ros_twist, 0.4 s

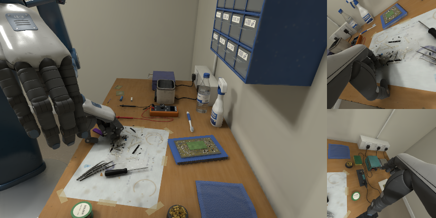R 738 25 333, 0 0 -100, 100 0 0, 136, tips 21 -15 175, 30 148 177, 6 149 178, -18 150 173, -40 147 146. L 461 266 -1, -1 0 -100, -34 -94 0, 27, tips 24 -33 155, 23 -100 156, 8 -62 105, -14 -57 94, -30 -56 85. Camera 1131 -93 538, -61 65 -46, 71 70 4

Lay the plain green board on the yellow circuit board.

right_twist: {linear: {x: 0.000, y: 0.000, z: 0.000}, angular: {x: 0.00, y: 0.00, z: 0.00}}
right_gripper: {position: 0.136}
right_thumb: {thumb_x: 0.000, thumb_y: 0.000, thumb_z: 0.000}
right_index: {index_x: 0.000, index_y: 0.000, index_z: 0.000}
right_middle: {middle_x: 0.000, middle_y: 0.000, middle_z: 0.000}
right_ring: {ring_x: 0.000, ring_y: 0.000, ring_z: 0.000}
right_little: {little_x: 0.000, little_y: 0.000, little_z: 0.000}
left_twist: {linear: {x: -0.001, y: 0.000, z: 0.048}, angular: {x: 0.00, y: 0.00, z: 0.00}}
left_gripper: {position: 0.028}
left_thumb: {thumb_x: -0.001, thumb_y: -0.003, thumb_z: 0.000}
left_index: {index_x: 0.000, index_y: 0.000, index_z: 0.000}
left_middle: {middle_x: 0.000, middle_y: 0.000, middle_z: 0.000}
left_ring: {ring_x: 0.000, ring_y: 0.000, ring_z: 0.000}
left_little: {little_x: 0.000, little_y: 0.000, little_z: 0.000}
